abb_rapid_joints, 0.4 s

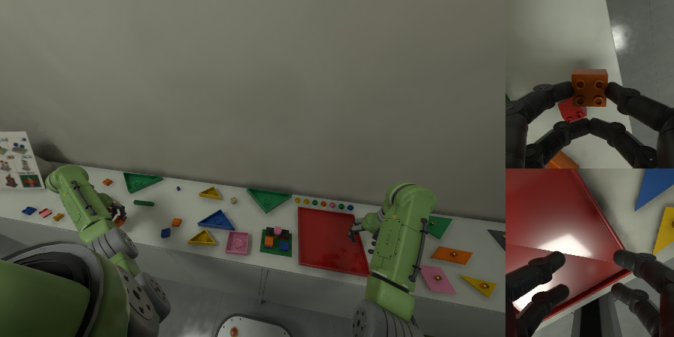R joints 20 -28 92 51 114 155 -144, 439 -324 115, 0 0 -100, -53 -85 0, 44, tips 18 -30 146, 18 30 146, -18 29 146, -18 -29 146. L joints 58 20 50 35 49 -133 -25, 362 655 72, 0 0 -100, -96 27 0, 25, tips 19 20 146, 18 -21 146, -18 -5 141, -18 5 141. Torso joints 732. Base. Camera 114 19 723, 71 13 -70, 18 -98 0
T_ROB_R: MoveAbsJ [20.1,-27.7,92.0,50.8,114.5,154.6,-143.9], vmax, fine, tool0;
T_ROB_R: g_MoveTo 43.9;
T_ROB_R: Set_thumb [18.1,-29.9,146.0];
T_ROB_R: Set_index [18.4,30.0,146.5];
T_ROB_R: Set_middle [-18.4,29.1,146.4];
T_ROB_R: Set_ring [-18.4,-29.2,146.2];
T_ROB_L: MoveAbsJ [58.3,20.4,50.1,35.1,48.9,-133.1,-25.2], vmax, fine, tool0;
T_ROB_L: g_MoveTo 24.8;
T_ROB_L: Set_thumb [18.8,19.8,145.5];
T_ROB_L: Set_index [18.4,-21.0,145.9];
T_ROB_L: Set_middle [-18.4,-4.8,140.6];
T_ROB_L: Set_ring [-18.4,5.2,141.1];
Set_torso [732.4];
Set_base [0.0,0.0,0.0];

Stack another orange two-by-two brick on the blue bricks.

T_ROB_R: g_MoveTo 43.7;
T_ROB_R: Set_thumb [18.1,-29.7,146.0];
T_ROB_R: Set_index [18.4,29.8,146.5];
T_ROB_R: Set_middle [-18.4,28.6,146.4];
T_ROB_R: Set_ring [-18.4,-29.5,146.3];
T_ROB_L: MoveAbsJ [57.0,17.8,56.1,34.7,53.0,-138.8,-25.3], vmax, fine, tool0;
T_ROB_L: g_MoveTo 10.4;
T_ROB_L: Set_thumb [18.7,-7.8,132.7];
T_ROB_L: Set_index [18.4,18.1,124.9];
T_ROB_L: Set_middle [-18.4,15.8,127.3];
T_ROB_L: Set_ring [-18.4,-16.4,128.3];
